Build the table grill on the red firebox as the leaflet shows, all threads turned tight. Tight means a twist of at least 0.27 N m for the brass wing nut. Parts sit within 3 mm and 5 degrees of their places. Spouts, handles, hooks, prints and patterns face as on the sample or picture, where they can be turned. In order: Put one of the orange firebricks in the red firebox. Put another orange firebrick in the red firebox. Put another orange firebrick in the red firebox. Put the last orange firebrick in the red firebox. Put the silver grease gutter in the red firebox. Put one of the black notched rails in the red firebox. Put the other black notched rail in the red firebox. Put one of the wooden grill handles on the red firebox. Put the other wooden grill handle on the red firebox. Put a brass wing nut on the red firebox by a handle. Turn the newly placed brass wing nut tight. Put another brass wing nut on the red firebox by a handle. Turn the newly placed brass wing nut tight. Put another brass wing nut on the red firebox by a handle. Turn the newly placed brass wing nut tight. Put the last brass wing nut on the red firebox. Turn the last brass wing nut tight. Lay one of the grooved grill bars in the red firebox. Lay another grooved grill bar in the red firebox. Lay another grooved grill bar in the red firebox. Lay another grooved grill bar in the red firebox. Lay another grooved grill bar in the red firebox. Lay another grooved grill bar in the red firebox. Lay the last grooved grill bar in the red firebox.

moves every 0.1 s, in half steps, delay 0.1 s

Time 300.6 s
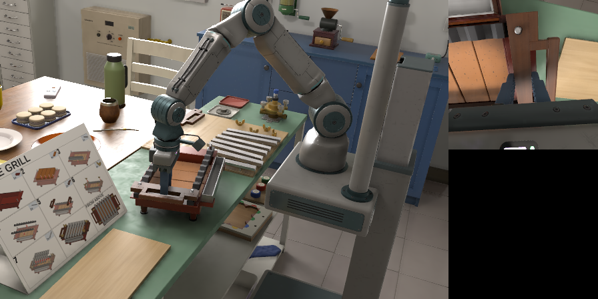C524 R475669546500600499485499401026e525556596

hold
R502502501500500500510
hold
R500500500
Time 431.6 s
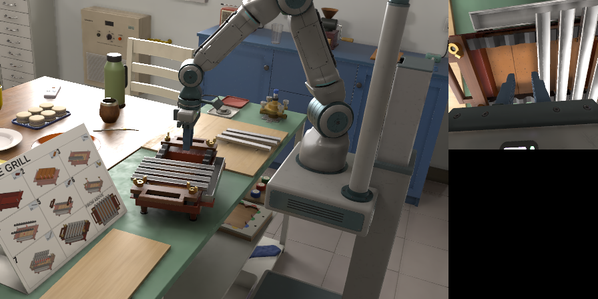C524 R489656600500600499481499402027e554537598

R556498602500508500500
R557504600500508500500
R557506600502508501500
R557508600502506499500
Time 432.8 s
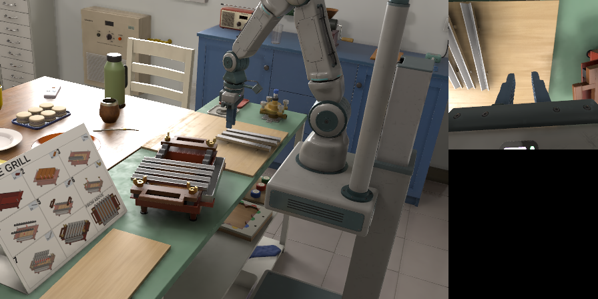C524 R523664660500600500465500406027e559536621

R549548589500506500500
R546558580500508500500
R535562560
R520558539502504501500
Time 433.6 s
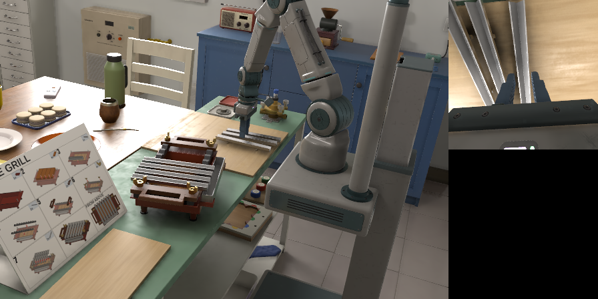C524 R535681681500600500460500408027e552546640

hold
hold
R500510500500500500508
R500522500
R500532500
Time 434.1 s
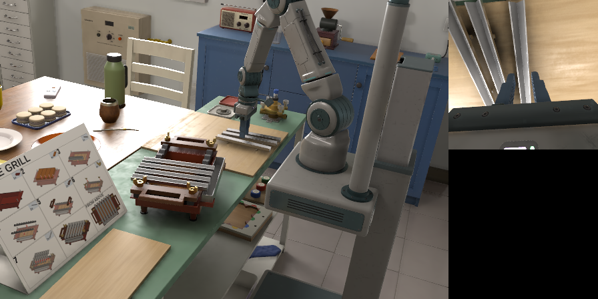C524 R535683680500600500460500408035e551547641

R500532500
R500530500
R500524500
R500514500
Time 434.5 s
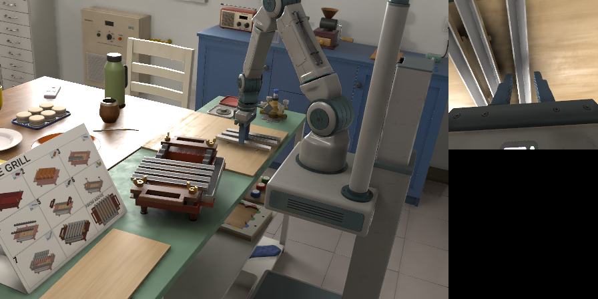C524 R535689681500600500460500408035e549551646

hold
hold
R500500500
hold
R500500500500500500465
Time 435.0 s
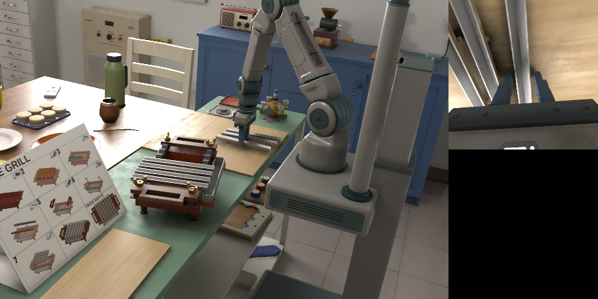C524 R535690681500600500460500408032e549551646

hold
hold
hold
R500488500
R501466498e505480470
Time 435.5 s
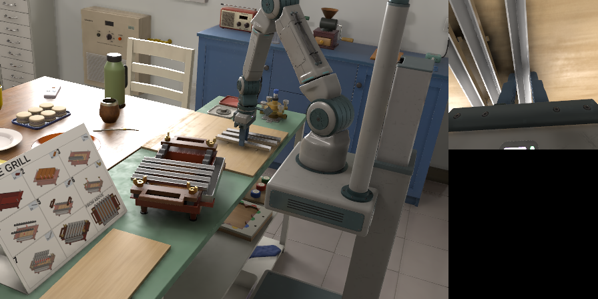C524 R535690681500600500460500408023e549551646

R495438490e514464446
R486414477500498500500
R476408462500494500500
R466414444500494500500
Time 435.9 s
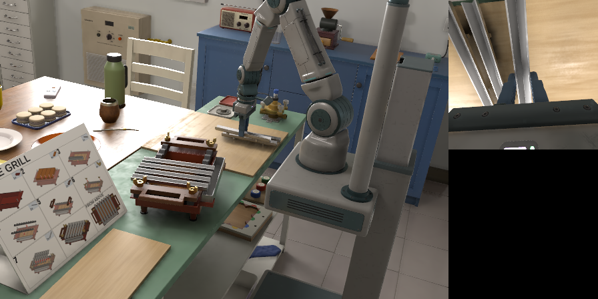C524 R532675677500600500461500408023e554542633

R458428430500494500500
R452438422500492500500
R449448417500492500500
R446456412498492499500
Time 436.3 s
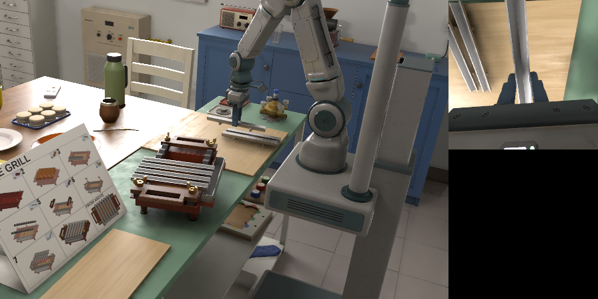C524 R523662661500600500466500406023e560536618

R445464409498492499500
R443468409500492500500
R443472409500492500500
R444478407500492500500
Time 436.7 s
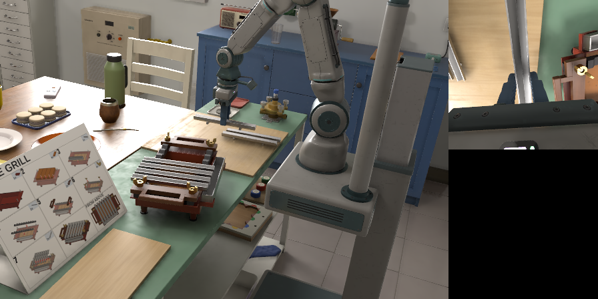C524 R510655641501600500472500404023e563534610

R444482407500492500500
R442486404499492502500
R442490404499492502500
R442496406500492500500
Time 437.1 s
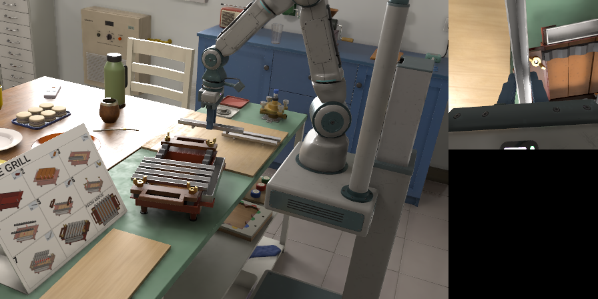C524 R498653621500600500477500403023e561534605

R442500406498492499500
R442508406498492499500
R443516409499492502500
R448526414499492502500
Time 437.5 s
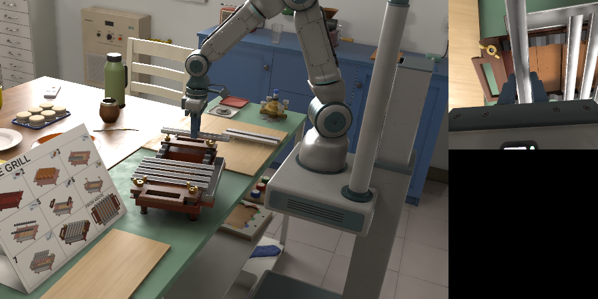C524 R488655605501600500482500402023e553537599

R459534432500494500500e451526467
R475542457
R487534480
R495516494
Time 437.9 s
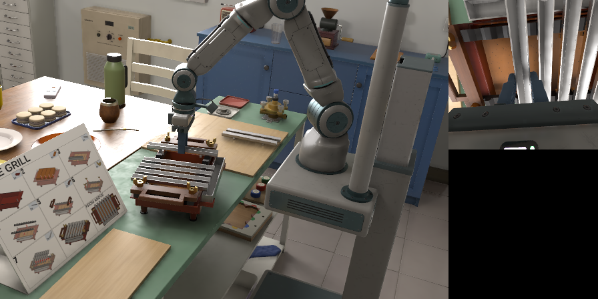C524 R482663595501600500484500401023e544542594

hold
R502498501
hold
hold
R500504500
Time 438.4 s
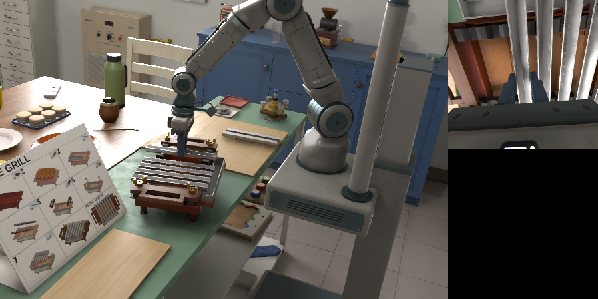C524 R482663595501600500484500401023e544542594

R500510500499498502500
R500518500
R500520500
R500520500
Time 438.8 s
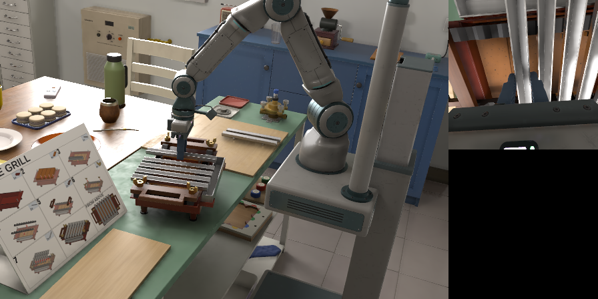C524 R482667594500600500485500401023e542543594

R500518500
hold
hold
R502500501
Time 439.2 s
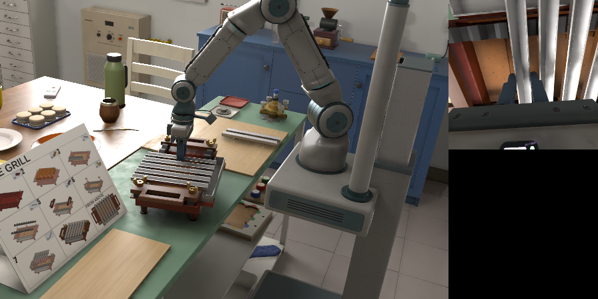C524 R482669594500600500485500401023e540544594

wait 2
R502502501500500500510
R502502501500500500504
R500488500
R500462500
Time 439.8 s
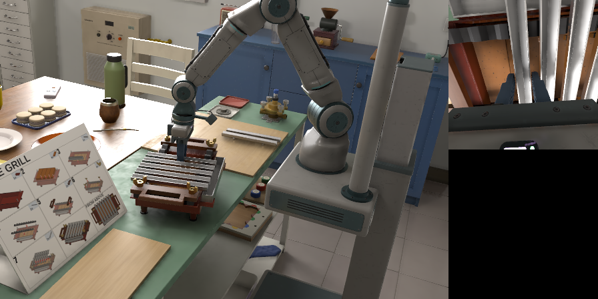C524 R482669594500600500485500401027e541544594

R510444517500502500500
R528442546
R545456575500504500500
R554472593500504500500
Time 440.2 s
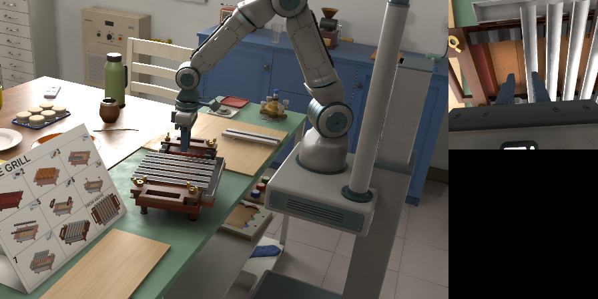C524 R486658602500600500484500401027e550538598

R558488600500506500500
R560494601
R562498601501504498500
R562502601501506498500
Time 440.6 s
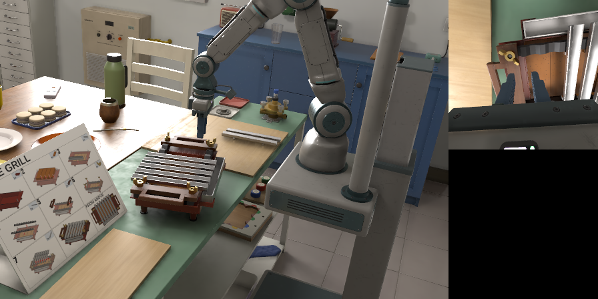C524 R499656623500600499480499402027e559535605

R560506601
R560508601500504500500
R560510601500504500500
R560514601500506500500
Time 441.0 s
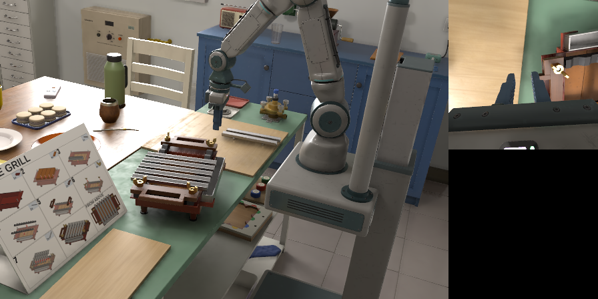C524 R512658645500600499477499403027e562534612

R560518601502506499500
R561520599502506499500
R561522599
R559526598500504500500
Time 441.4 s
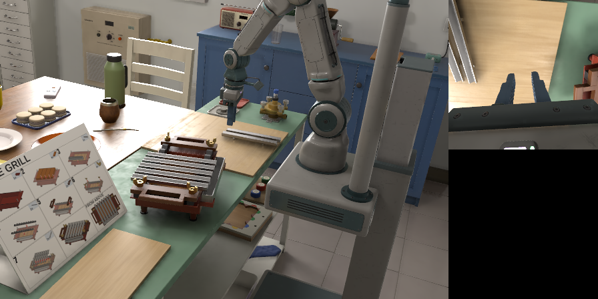C524 R523661663500600500474500404027e561536620

R559532598500506500500
R558538596
R553548590500504500500e476532568
R549558583500504500500
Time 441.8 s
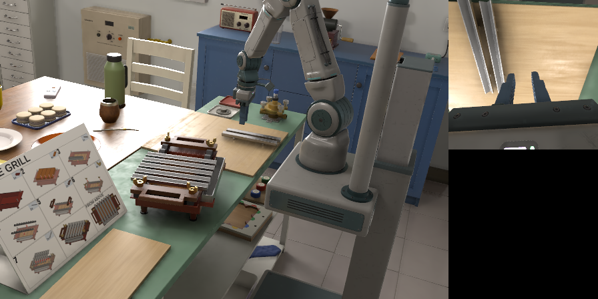C524 R535669682500600499471499404027e558541633

R538562563
R524560540502502501500
R511544518502502501500
R505522506
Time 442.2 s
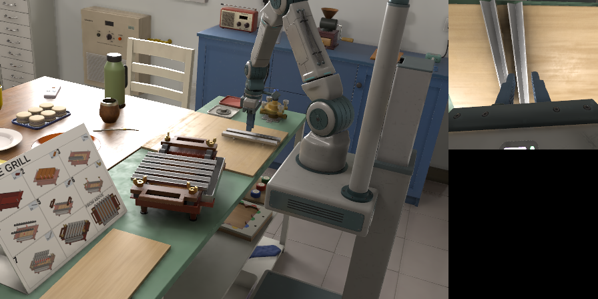C524 R541681691500600499469499405027e555548646

hold
hold
R498500499
hold
hold
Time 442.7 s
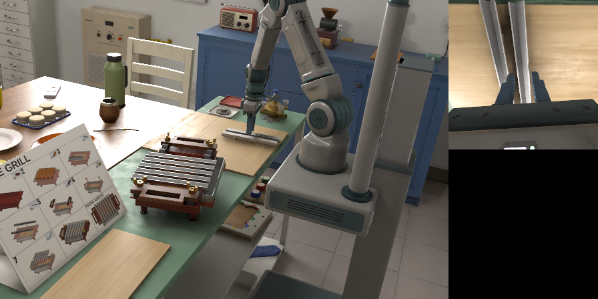C524 R541682692500600500468500405027e554549646

hold
R498498499
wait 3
R500512500
R500522500
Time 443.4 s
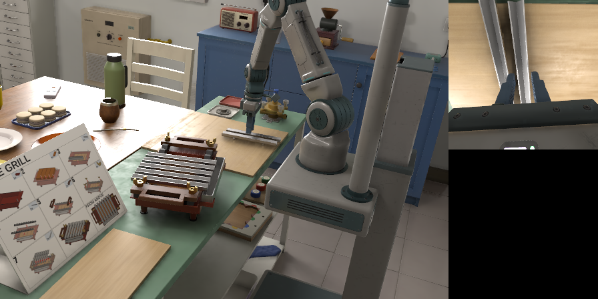C524 R541682692500600500468500405027e554549646

R500532500
R500532500
R502530501
R499524502
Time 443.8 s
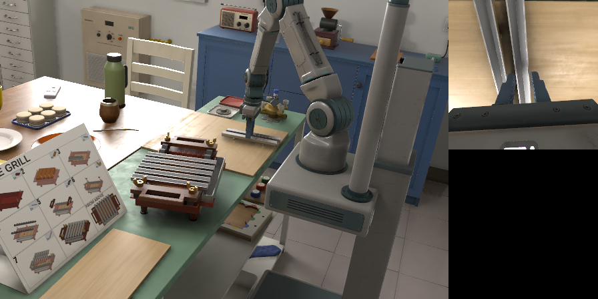C524 R541688692500600499468500405027e552552651

R500514500
hold
hold
hold
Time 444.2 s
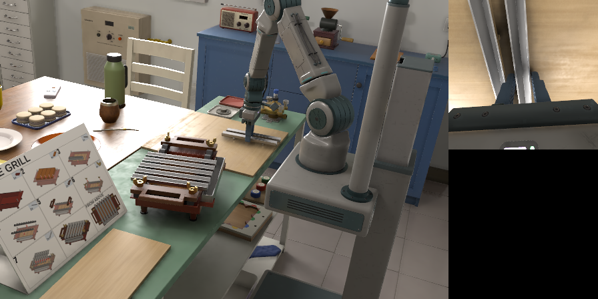C524 R541690692500600500468500405027e552553652

hold
R500500500501500498473
hold
R500500500500500500500
hold
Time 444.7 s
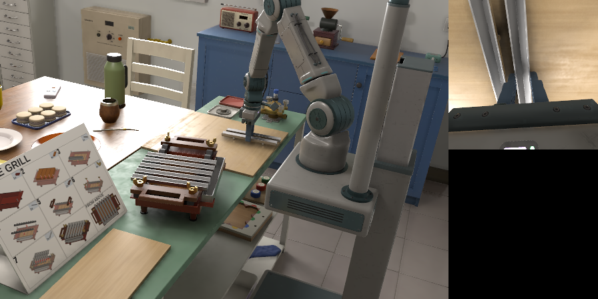C524 R541690692500600500468500405022e552553652

R500488500
R498464499
R494436492
R484412477500498500500
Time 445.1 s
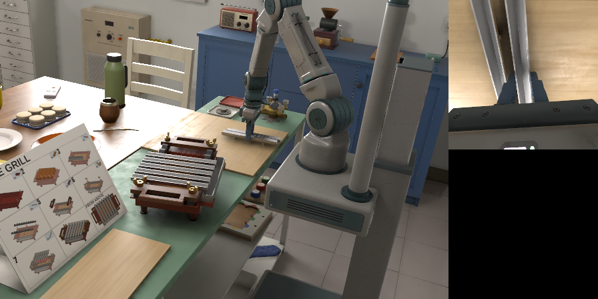C524 R540684691500600500468500405023e553550647

R473408457500496500500
R461414441500496500500
R453428426500496500500
R446438420500496500500
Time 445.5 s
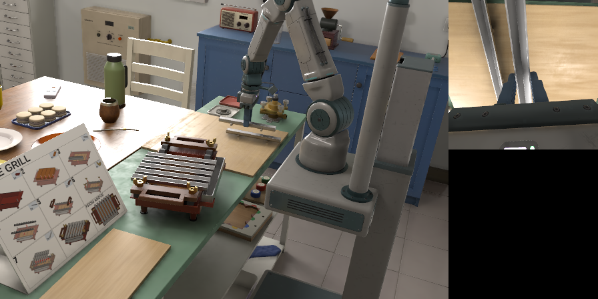C524 R534669682500600500470500404023e558540630

R442450412500494500500
R441458410
R441464408500496500500
R439468407500496500500
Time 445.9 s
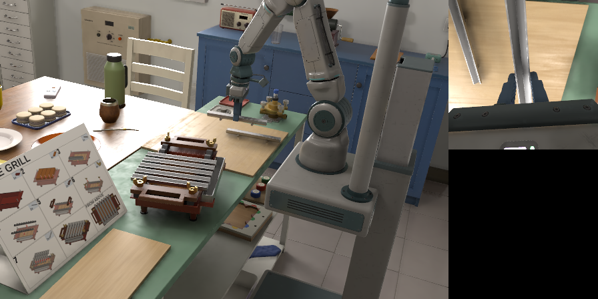C524 R523659665500600500473500404023e562535618

R439474407498494499500
R437478407498494501500
R438484405499494502500
R436486404500494500500
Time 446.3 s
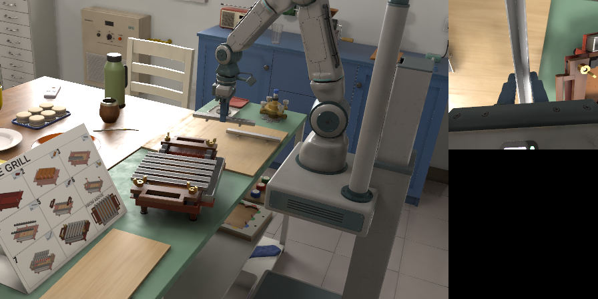C524 R509654644500600500477500403023e563534611

R436490404500494500500
R438494405
R439502403499496502500
R438506405500494500500e459514467
